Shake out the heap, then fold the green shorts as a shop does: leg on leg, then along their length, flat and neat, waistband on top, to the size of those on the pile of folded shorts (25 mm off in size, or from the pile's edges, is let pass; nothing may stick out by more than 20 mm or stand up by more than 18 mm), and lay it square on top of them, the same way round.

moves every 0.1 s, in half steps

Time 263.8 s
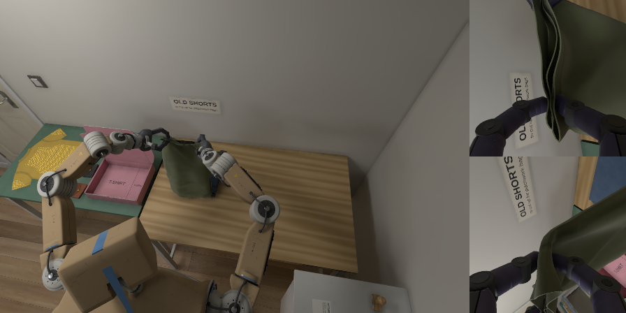C553 R447726438462547579479579443002t500488644i500506643e512702343 L414721443559557557479579442001t500513644i500495642e333695368

R505508527507504499500 L506508529508502497500
R504510524507502499500 L506510525507502499500
R507510523507502499500 L505510522507502499500
R506510520507502499500 L505512522507502499500
R505512518507502499500 L504514520507502499500i500532478
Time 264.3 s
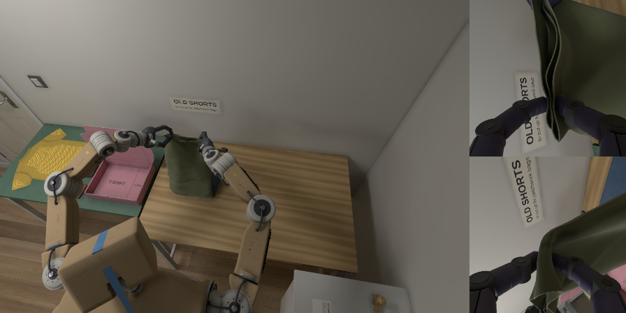C553 R449729446464543583479583448002t500488644i500506643e510706345 L415724451561553559479582448001t500513644i500495642e335699370

R505512518507502499500t500526485 L505514518505500498500
R504512515505502498500 L504512515505500498500e511510505
R504512515505502498500 L504512515505500498500
R505512513 L503512512505500498500
R504512511504500500500 L504514511505500498500
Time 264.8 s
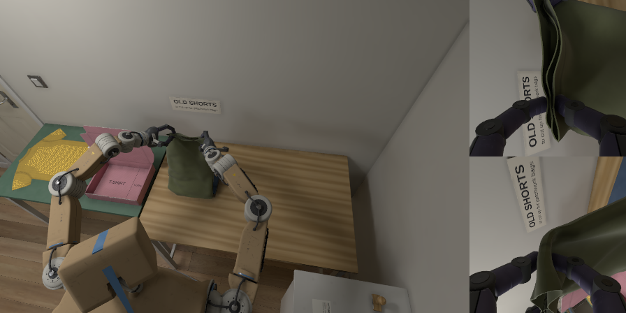C553 R450733451465540585480585451002t500488644i500506643e507709346 L416729456562550561480585451001t500513644i500495642e337702371

R502512510504500500500 L502512510
R505512509504500500500 L502510510504500500500
R505512509504500500500 L503512508504500500500
R505510509504500500500 L504512506
R502510505 L502510505503500499500
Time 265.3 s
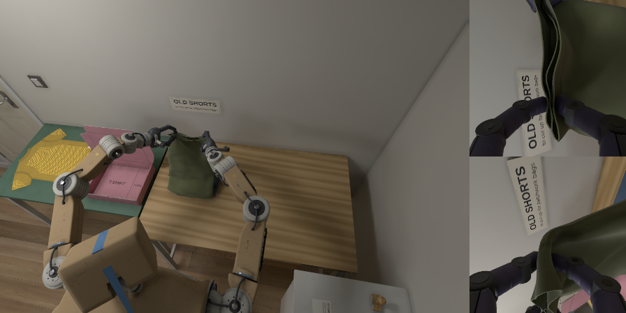C553 R450737455465537586480587454002t500488644i500506643e506713347 L417733460562548562480586453001t500513644i500495642e338705373

R502504501503502499500 L501504503
L501498498503500499500
hold
hold
hold
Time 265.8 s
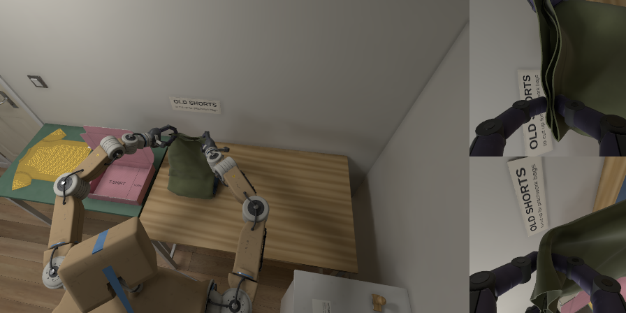C553 R450738455466537587480587455002t500488644i500506643e506713347 L417733460562547563481587455001t500513644i500495642e338706373

hold
hold
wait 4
R502498496 L499496497501502503500
R499500497501502503500 L500496500
R499502497502502505500 L500496500502504505500
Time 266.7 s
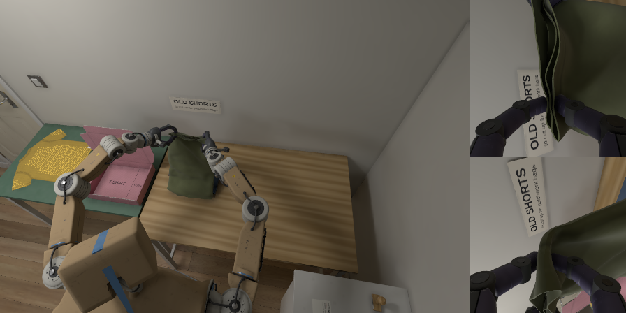C553 R450738455466536587479587456002t500488644i500506643e505714347 L417733461562547562479587455001t500513644i500495642e339706373

R498504499501504507500 L499494502504506506500
R499502497502504505500 L499494502502504505500
R497500497503502503500 L499496502500502504500
L501496498501502503500
hold
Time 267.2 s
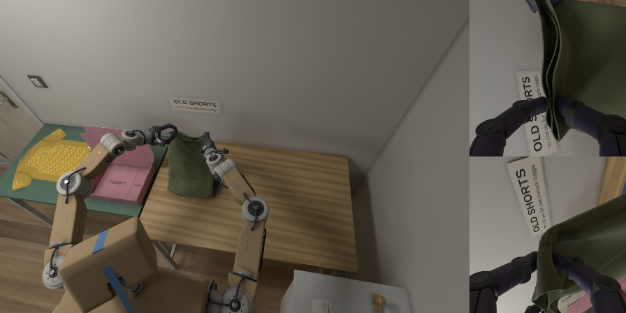C553 R450739456467534588475587457002t500488644i500506643e505716347 L416733462563549561474586457001t500513644i500495642e341705373

hold
hold
hold
hold
B504500500
B512500500
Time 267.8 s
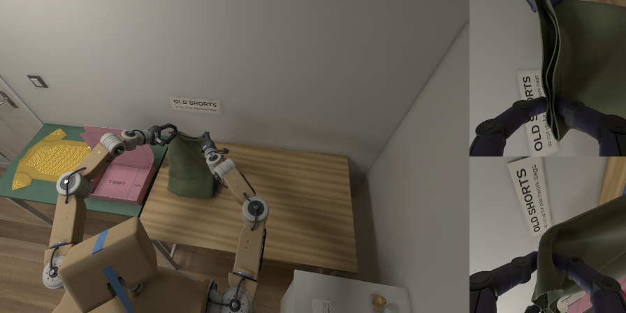C553 R450739456467534588475587457002t500488644i500506643e506716348 L416732463563549561474587457001t500513644i500495642e341705373

B520500500
B525500500
B526500500
B522500500
B514500500
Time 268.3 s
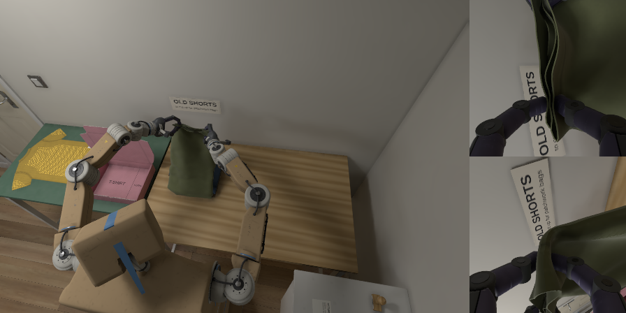C553 R452740470467534588475587457002t500488644i500506643e508716359 L419733476562549561474586457001t500513644i500495642e344705385

hold
L499492488
hold
hold
hold
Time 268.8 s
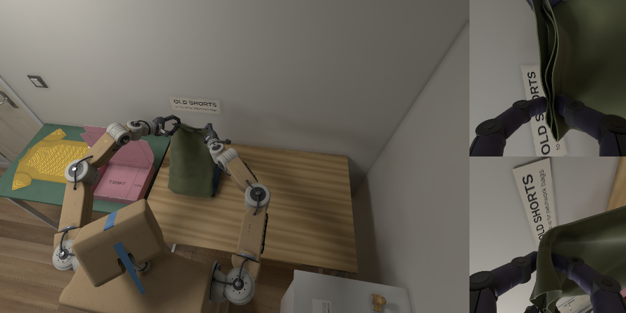C553 R452739469467534588475587457002t500488644i500506643e508716361 L419733476563549561474586457001t500513644i500495642e344705387

hold
hold
hold
L501496494
hold
hold
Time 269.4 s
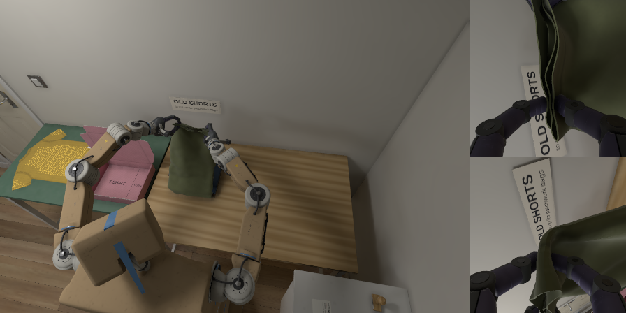C553 R452739469467534588475587457002t500488644i500506643e508716361 L419733476562549561474586457001t500513644i500495642e344705387

hold
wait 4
B502500500
B508500500
B517500500
L502500501 B524500500
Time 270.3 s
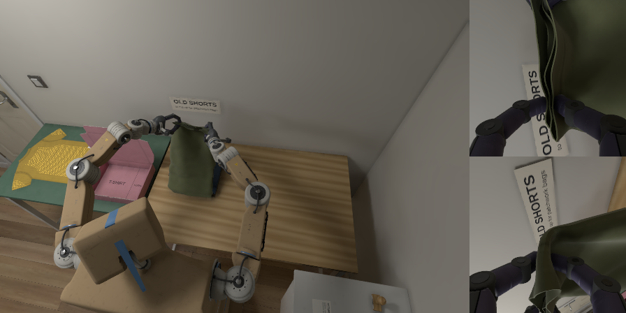C553 R453739472467534588475587457002t500488644i500506643e508716364 L419732479562549561474587457001t500513644i500495642e345705390

B529500500
B532500501
B531500501
B527500500
B522500500
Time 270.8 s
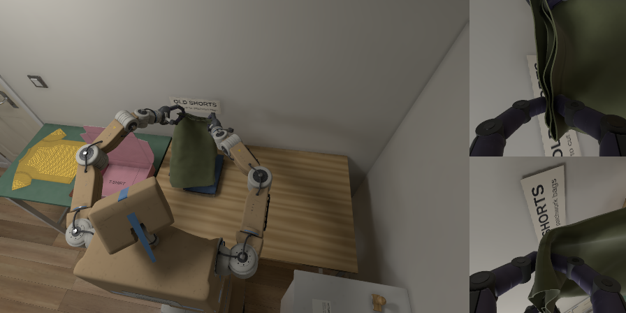C553 R455740489467534588475587457002t500488644i500506643e512716380 L422733495562549561474586457001t500513644i500495642e347705405

B514500500
hold
hold
hold
hold
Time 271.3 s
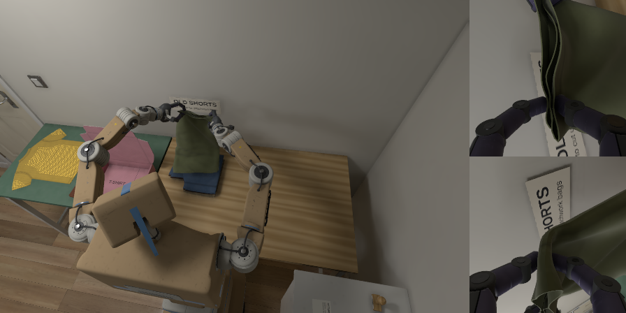C553 R456739491467534588475587457002t500488644i500506643e512716383 L423732498562549561474587457001t500513644i500495642e348705409

hold
hold
hold
hold
L501496494
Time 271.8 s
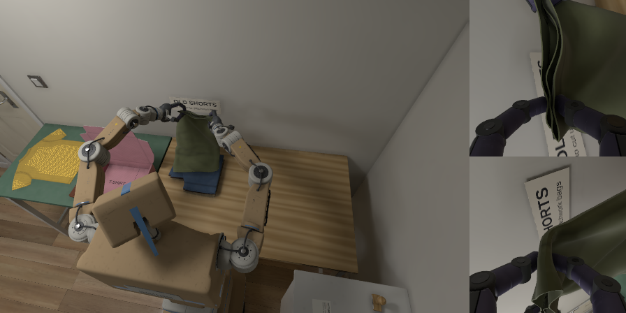C553 R456739492467534588475587457002t500488644i500506643e512716383 L423733498562549561474586457001t500513644i500495642e348705409

hold
hold
hold
hold
hold
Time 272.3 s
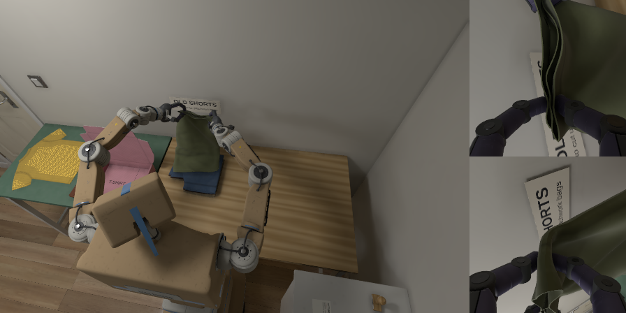C553 R456739492467534588475587457002t500488644i500506643e512716383 L423733498562549561474586457001t500513644i500495642e348705409

hold
hold
hold
hold
hold
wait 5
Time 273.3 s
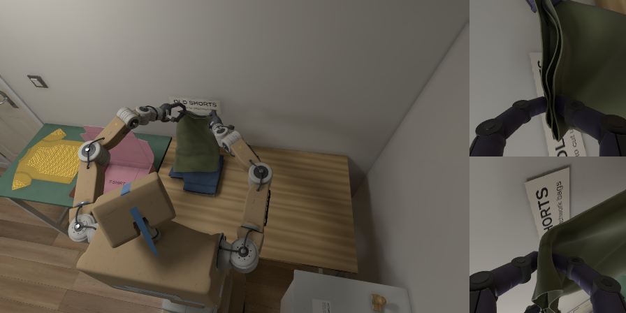C553 R456739492467534588475587457002t500488644i500506643e512716383 L423733498562549561474586457001t500513644i500495642e348705409

R500486485 L499486484
R499474473497500501500 L497474472498500499500
R499468469496500500500 L497468468497500501500
R499466469496500500500 L497468468497498501500
R498468471496500500500 L498468471496500500500
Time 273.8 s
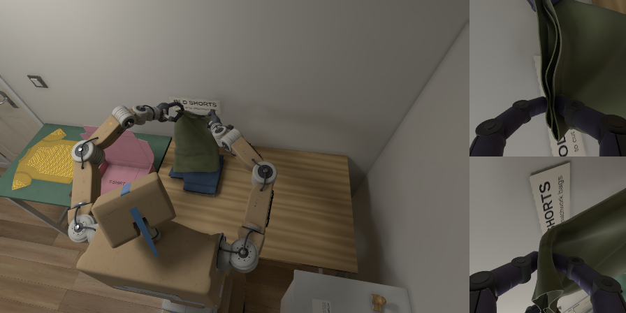C553 R455733486467536587475586455002t500488644i500506643e515712382 L422726492562550561475586455001t500513644i500495642e344702407

R498466471 L498468471496500500500
R499466469496500500500 L496464470497500501500
R497464468 L497464468497500501500
R495464467496502500500 L495464467496502500500
R495464467 L495466467
